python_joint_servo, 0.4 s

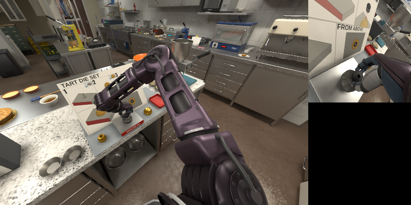R joints 114 29 -137 100 80 -80 140, 522 -217 88, 0 0 -100, 31 -95 0, 26, tips 12 21 105, 21 59 106, 5 61 106, -8 34 55, -18 33 50. Torso joints 683. Base. Head -43 41. Camera 114 -59 533, 56 -51 -65, -68 -73 0
arm.servo_j([1.998, 0.502, -2.388, 1.742, 1.403, -1.404, 2.435])
arm.gripper.move(0.026)
arm.move_thumb(0.012, 0.021, 0.105)
arm.move_index(0.021, 0.059, 0.106)
arm.move_middle(0.005, 0.061, 0.106)
arm.move_ring(-0.008, 0.034, 0.055)
arm.move_little(-0.018, 0.033, 0.050)
torso.move(0.683)
base.move(0.000, 0.000, 0.000)
head.move(-0.745, 0.711)

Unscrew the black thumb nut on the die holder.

arm.servo_j([2.087, 0.539, -2.497, 1.872, 1.251, -1.213, 2.273])
arm.gripper.move(0.008)
arm.move_thumb(0.015, 0.048, 0.094)
arm.move_index(0.018, 0.045, 0.101)
arm.move_middle(0.005, 0.047, 0.100)
arm.move_ring(-0.008, 0.034, 0.052)
arm.move_little(-0.017, 0.033, 0.048)
torso.move(0.684)
